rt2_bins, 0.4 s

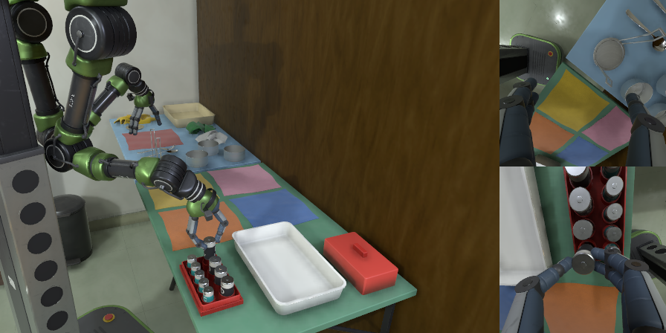R 208 -443 898, 6 -15 -99, -90 42 -12, 25, tips 0 -21 145, 12 20 146, -12 21 146. L 462 203 1026, 0 0 -100, 98 17 0, 126, tips 0 75 145, 12 -74 147, -12 -74 147. Base. Camera -408 -1111 1523, 70 60 -40, 66 -75 3

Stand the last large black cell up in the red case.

0 130 128 121 126 132 128 234 128 128 128 128 128 128 128 128 128 128 128 128 128 128 128 0 128 128 128 128 128 128 128 128 128 128 128 128
